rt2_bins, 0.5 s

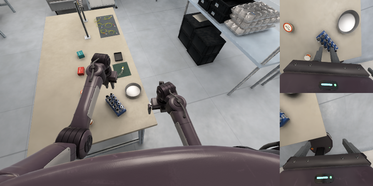R 413 -162 153, 0 0 -100, 0 -100 0, 110. L 589 110 195, 0 0 -100, -23 -97 0, 25. Camera 124 -9 841, 52 -7 -85, -13 -99 0

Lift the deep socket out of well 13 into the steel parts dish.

0 128 128 109 128 128 128 0 127 128 109 128 128 128 196
